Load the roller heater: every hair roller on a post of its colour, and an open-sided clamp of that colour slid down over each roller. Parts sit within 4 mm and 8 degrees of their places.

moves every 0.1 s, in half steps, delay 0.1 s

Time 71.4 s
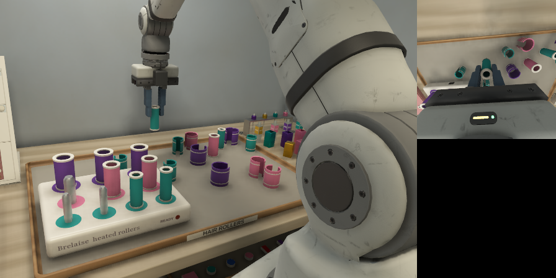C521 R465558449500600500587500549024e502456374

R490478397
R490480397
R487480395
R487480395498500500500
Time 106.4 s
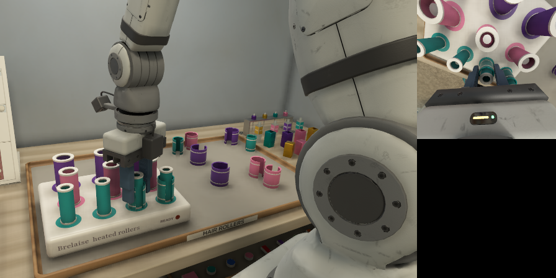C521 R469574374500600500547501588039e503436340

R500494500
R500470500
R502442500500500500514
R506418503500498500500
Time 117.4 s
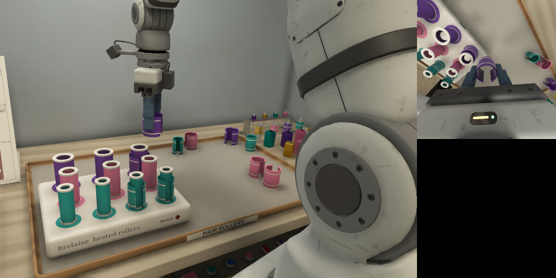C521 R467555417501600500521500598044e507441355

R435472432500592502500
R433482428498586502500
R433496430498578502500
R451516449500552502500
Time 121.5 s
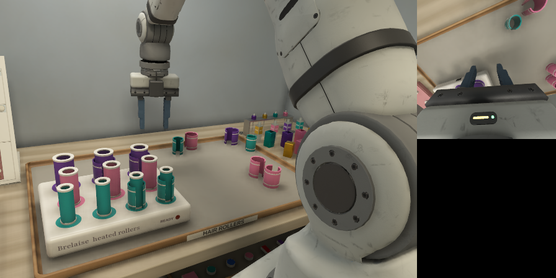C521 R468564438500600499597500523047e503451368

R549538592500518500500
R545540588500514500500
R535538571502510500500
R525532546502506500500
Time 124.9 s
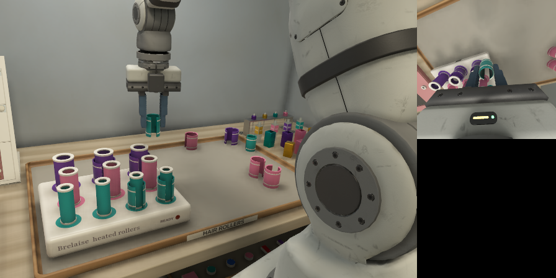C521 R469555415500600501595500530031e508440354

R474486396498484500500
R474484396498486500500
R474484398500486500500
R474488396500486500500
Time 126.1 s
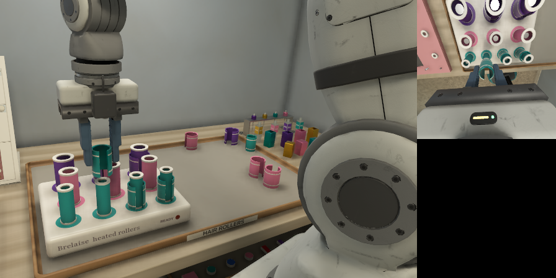C521 R456555367500600500587500549031e509430328

R498500500
R500510500
R500522500
R500534500
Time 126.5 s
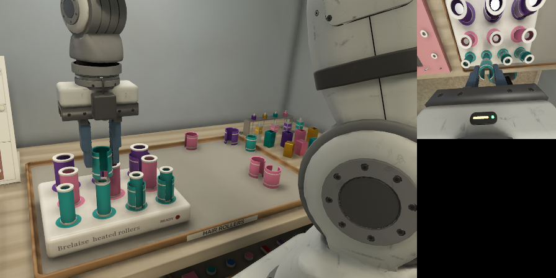C521 R456556367500600500587500549031e509430328

R500542498
R500554500
R498562500
R498556500
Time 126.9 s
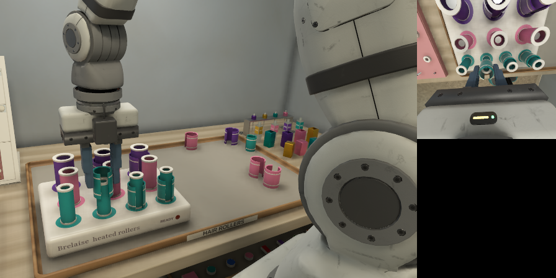C521 R456565367500600500587500549031e503433332

R500542500
R502522500
hold
hold
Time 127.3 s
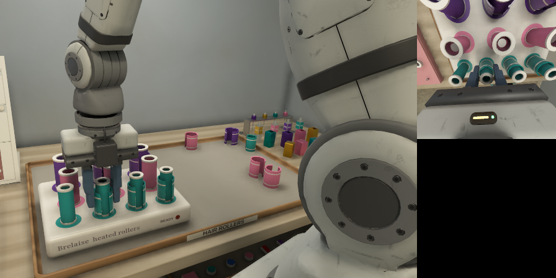C521 R456574367500600500587500549031e497437337

R500498500500500500510
hold
hold
R500494500
R500474500
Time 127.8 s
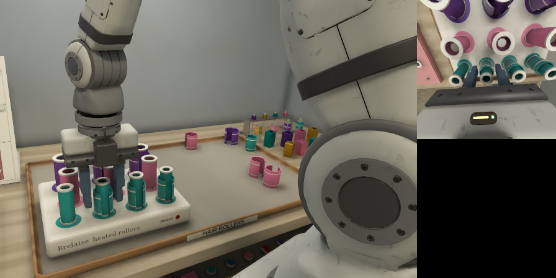C521 R456574367500600500587500549041e497437337

R502448500500498500508
R504420500
R508408503500498500505
R528420517500488500500
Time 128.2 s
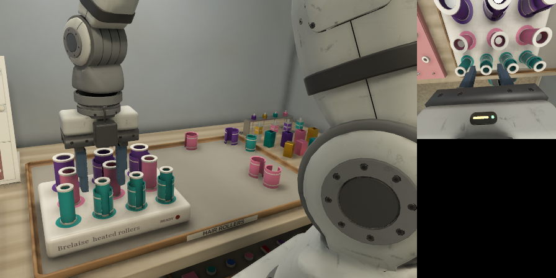C521 R456564367500600500587500549049e504433332

R550442533500476500500
R571476545500460500500
R582504552502448498500
R586520556502440498500
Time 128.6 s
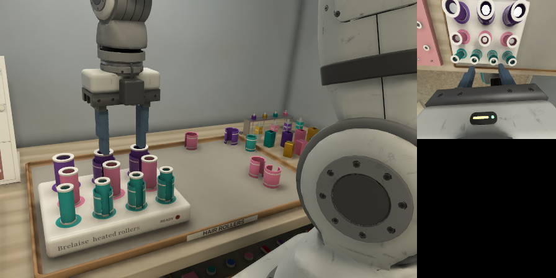C521 R466551373499600500577501564054e516428326

R586524556502434498500
R586526556502428498500
R586528556502422498500
R586528556502420498500
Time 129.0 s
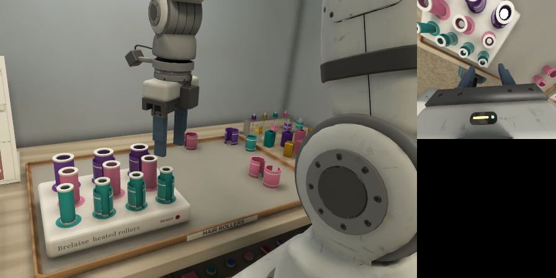C521 R485555385499600500538500593054e520429332

R588526556502420498500
R588526556502418498500
R586528558502418498500
R586528556502422498500
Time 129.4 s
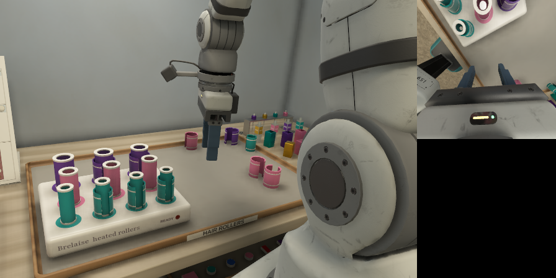C521 R503561397499600500478500598054e524431341

R586528556502426498500
R586528556502430498500
R586528558502434498500
R586530556502440498500
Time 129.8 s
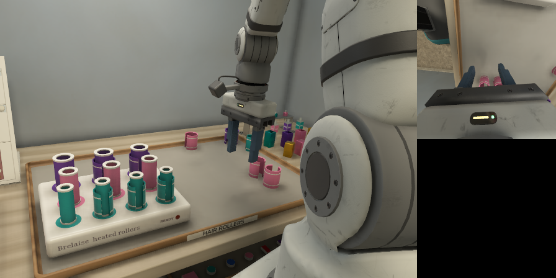C521 R522567409499600499430500571054e529435352

R582530552502450498500
R562530540502466498500
R541528526502480498500
R521516512502490498500
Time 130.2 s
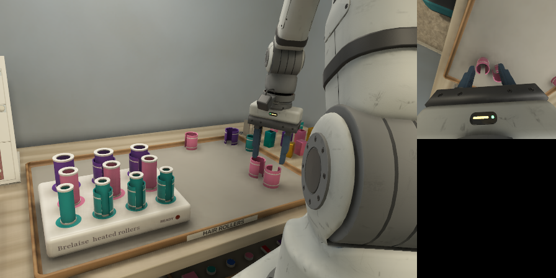C521 R537572419499600500410499543054e537441362

hold
R500500502
R498500500500500500500
hold
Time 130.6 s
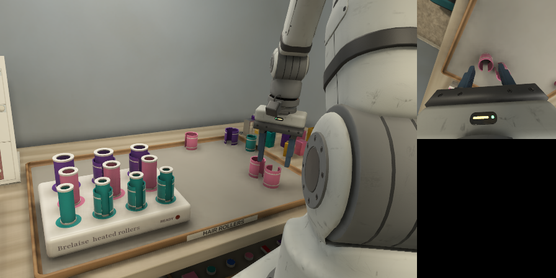C521 R541575421500600500407500537054e538442365

hold
R502518498500506500500
R504538498500510500500
R502544498
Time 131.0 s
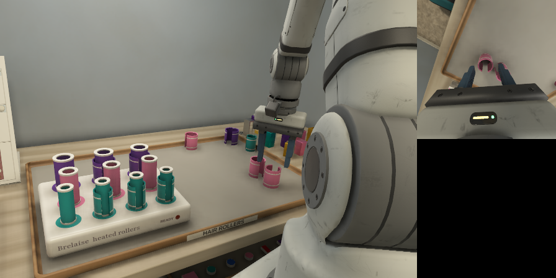C521 R541577421500600500408500538054e538443366

R500538498500502500478
R500524498
R500510500
hold
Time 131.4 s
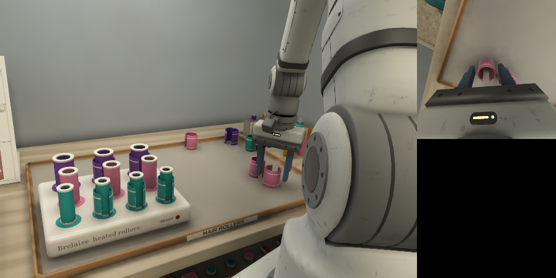C521 R541585421500600500409500541051e538447371

R500500500
hold
R498494498
R485476493500508500500
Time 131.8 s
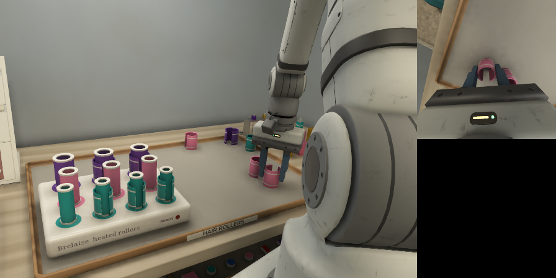C521 R541585421500600500409500541038e538447371

R464456485500520500490
R437448474500538500500
R416450466500558500500
R408454463498574502500
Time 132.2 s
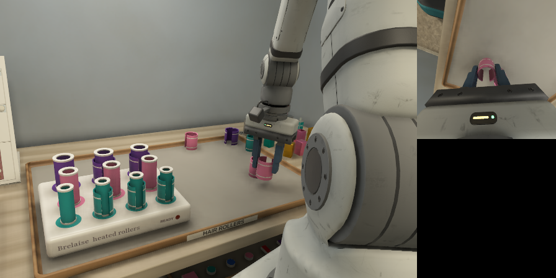C521 R536579419500600500414500551038e534442364

R406456461498586502500
R408460461498590502500
R410462463500592502500
R412462465500594502500
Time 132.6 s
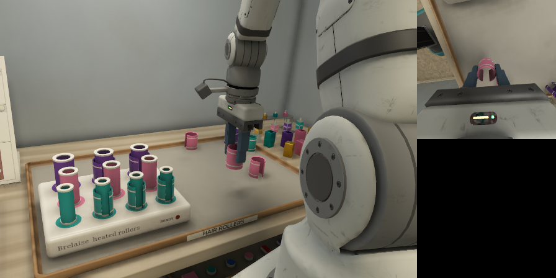C521 R514568410501600500463500593038e525436353

R412462465500594502500
R408462463498592504500
R406460463498590504500
R404462461498584502500
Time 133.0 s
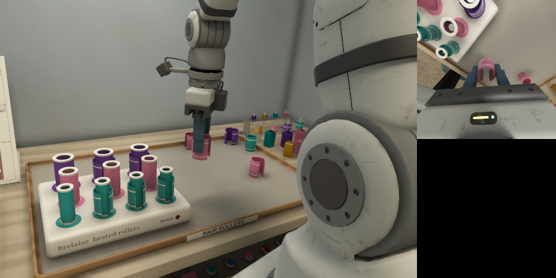C521 R494559402500600501531499595038e520432343

R404468461498574502500
R423488470498554502500
R448504481500532502500
R475508492500514502500
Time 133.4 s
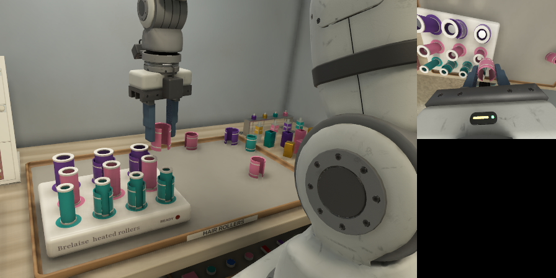C521 R477553394500600500573500568038e514431337

R492502497
hold
R500500500
R500502500
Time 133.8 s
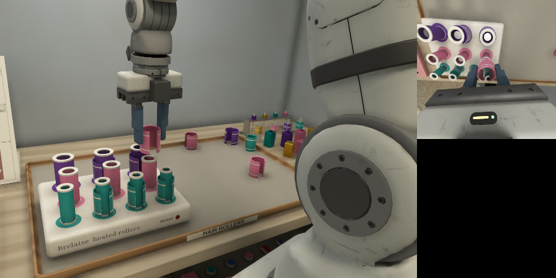C521 R472554393500600500579500561038e513432338

R500512500498500498500
R498522498496500496500
R498532500
R500538500
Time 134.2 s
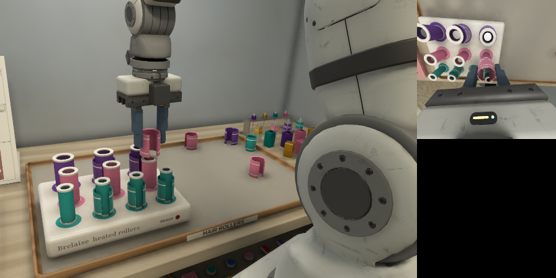C521 R472557392501600499579500561038e511433340

R500552500
R500566500
R500562500
R500546500
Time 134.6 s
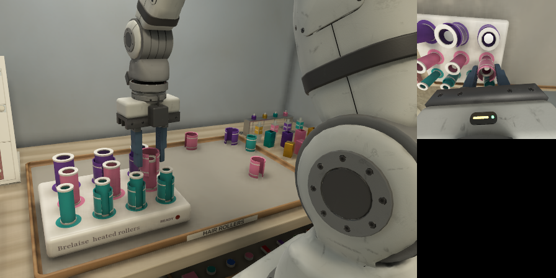C521 R472568392501600498579500561038e506437347

R500524498
hold
hold
hold
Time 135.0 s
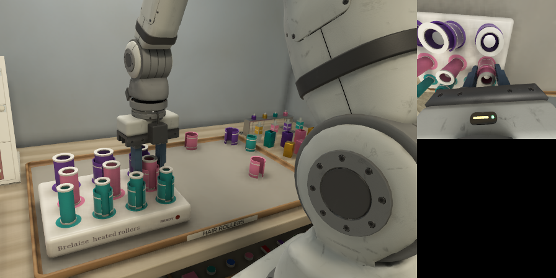C521 R471574392501600498579500561038e503439350

R500500500500500500510
R500498500
hold
R500494500
R502470500
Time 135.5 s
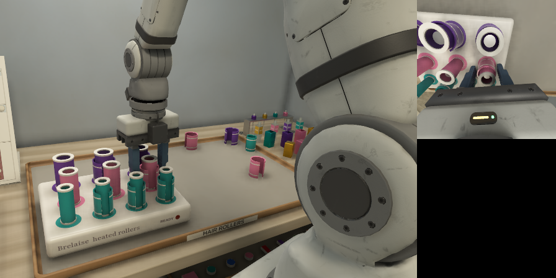C521 R471574392501600498579500561048e503439350

R502442502500500500504
R506418503
R515410511
R541432528500502500500
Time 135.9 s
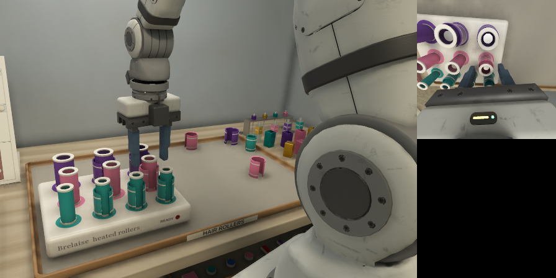C521 R472563393501600499579500561052e509435344

R569466543500504500500
R584502554500504500500
R588522558502504500503
R590532559502504498500
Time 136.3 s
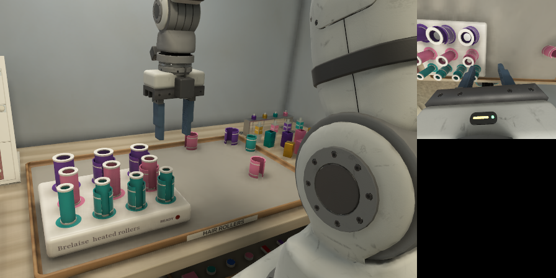C521 R482554399501600499580500560052e517432342

R592534559500504498500
R590534559500506500500
R590534557502506500500
R590534557
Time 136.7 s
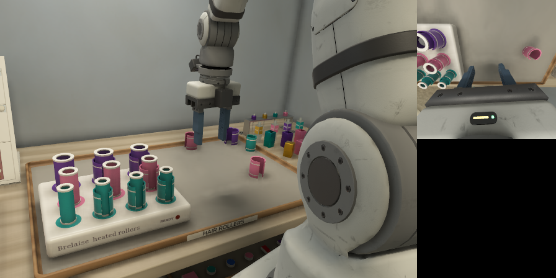C521 R504561414500600498583501556055e522436352

R590534559502504498500
R588536558
R584538554502504500500
R567536544
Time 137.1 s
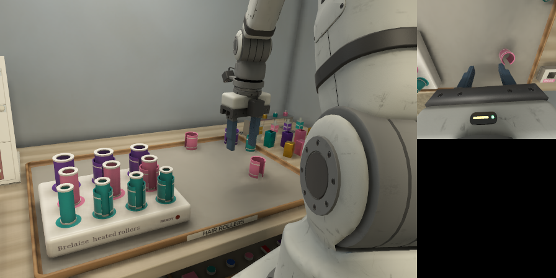C521 R524569426500600499584500554055e529441363

R545532530
R521518514
R506506503
hold
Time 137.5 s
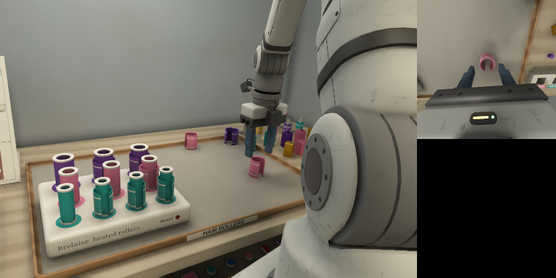C521 R534575433500600500585500553055e534447371

hold
R500520502500502500500
R498538502
R498546502500502500500
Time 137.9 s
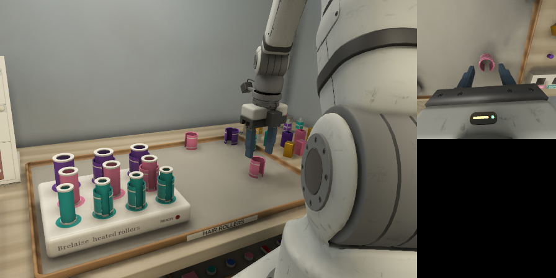C521 R534577433500600500585500553055e534447372

R500538500500502500476
R500524498500500500500
R500510500
hold
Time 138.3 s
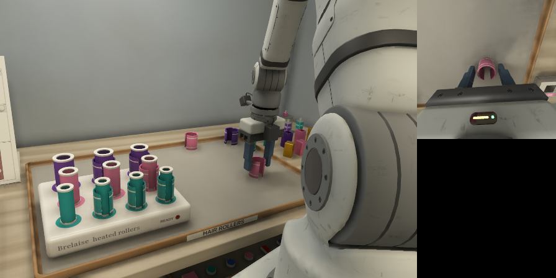C521 R534585433500600500586500552048e534452377

hold
R500498500
R500492498
R491472495500500500492
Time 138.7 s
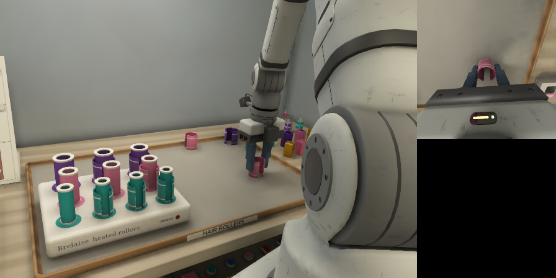C521 R534585433500600500585500552038e534452377

R479452488
R455442470
R433442456
R421450450
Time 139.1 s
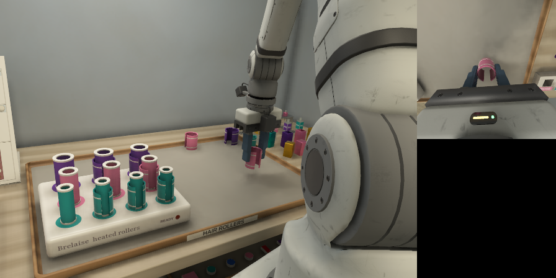C521 R529576430500600500586500552038e532446370

R414460446500502500500
R412466444
R412466444
R414466444498500502500
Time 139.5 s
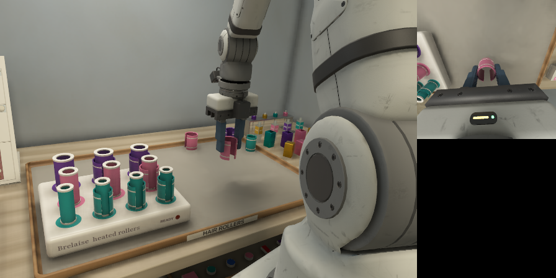C521 R511567419501600500586499551038e524438358

R414466444498502502500
R412468444
R412468444
R412466446
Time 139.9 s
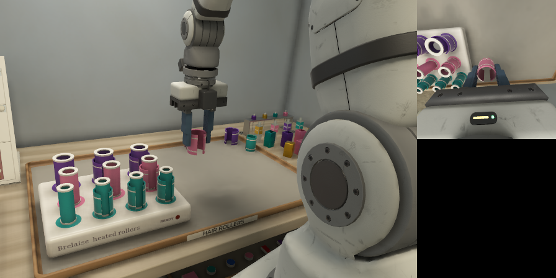C521 R492560407501600500586499550038e518434347

R412466444498502502500
R410468445
R410470447
R412480446
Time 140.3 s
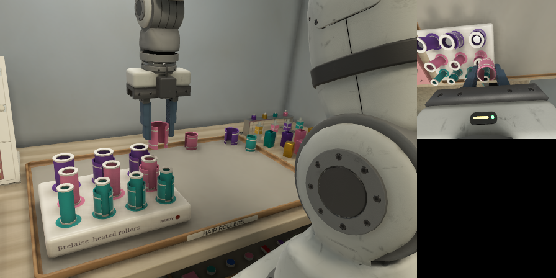C521 R473552394501600500587499549038e514432338

R418496448
R442518464
R468532483
R487524495
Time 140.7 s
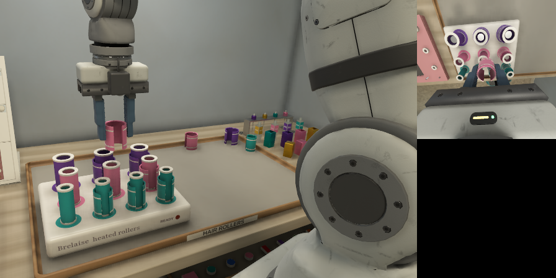C521 R457551384501600500587499549038e508432335

hold
hold
hold
R504512500500502500500
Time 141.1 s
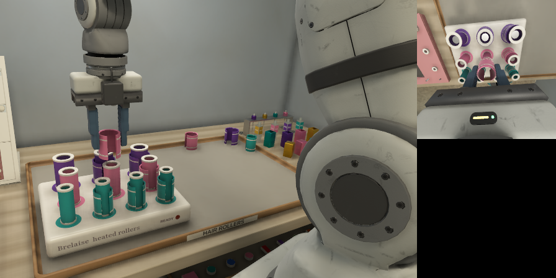C521 R455554383500600500587500550038e505433336

R506524497
R504530500
R500536500
R500554500
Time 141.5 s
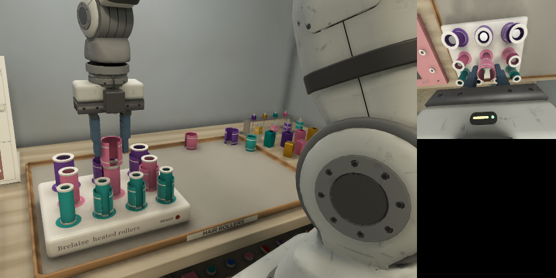C521 R456559383500600500587500549038e504434338

R500568500
R500562500
R500546500
R500524500
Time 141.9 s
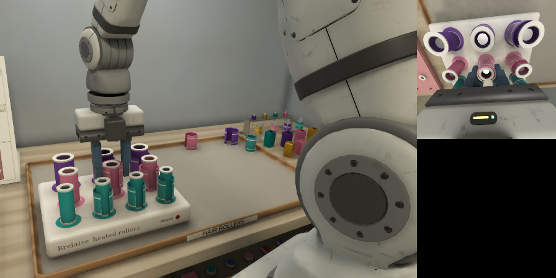C521 R456572383501600499587500549038e497439344

hold
hold
R500498500500500500510
hold
hold
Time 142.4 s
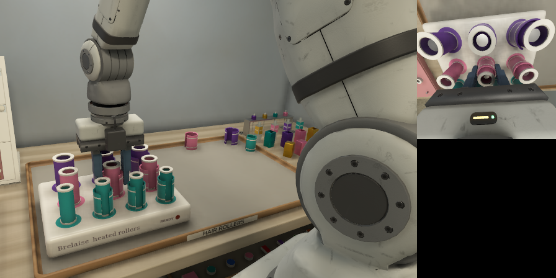C521 R456575383500600500587500549038e496441346

R500494500
R500472500
R502444500500500500504
R504420504
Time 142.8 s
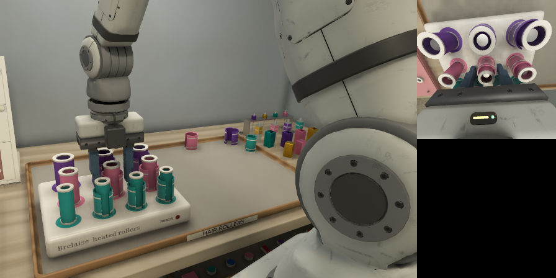C521 R455572383500600500587500549048e497439344

R506410516500504500500
R517428545500516500500
R529458571500528500500
R535490591500540500500
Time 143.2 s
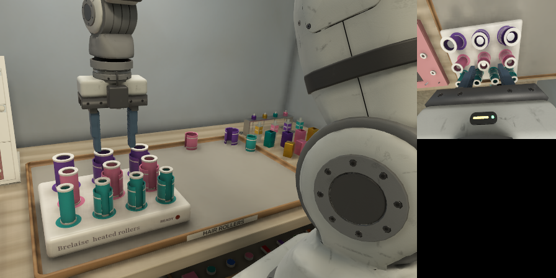C521 R457555388500600500590500544052e506434338

R536512599500548500503
R538522599500554500500
R540526599500558500500
R538526599502560500500
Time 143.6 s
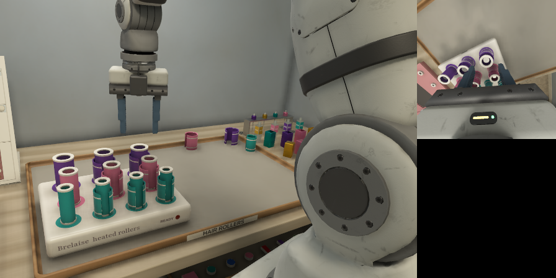C521 R465556408500600499599500511055e507438349

R536526599502564500500
R538524599502566500500
R538524599500566500500
R538526599500564500500
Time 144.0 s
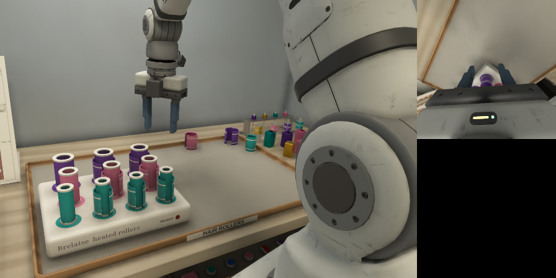C521 R473561430500600500593500464055e507446364

R538526599502562500500
R538524597502558500500
R538524597502554500500
R536528597502548500500
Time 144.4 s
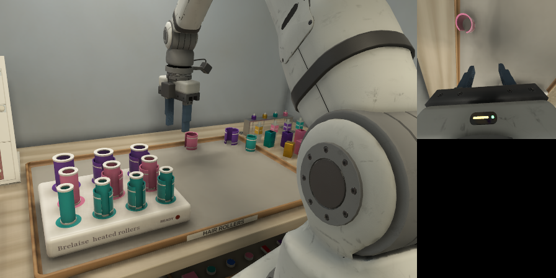C521 R482567451500600499567499425055e509457378

R535530593502540502500
R529528573502528502500
R519524548500516500500
R508514523500508500500
